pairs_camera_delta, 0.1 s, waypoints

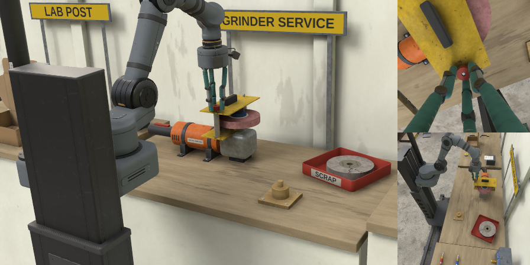R 57 -90 1841, 7 94 34, 95 4 -31, 28. Camera 753, -6 -94 -33

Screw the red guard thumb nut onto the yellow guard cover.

rotation rx=+0.4 ry=+5.2 rz=+1.6 grip=-4
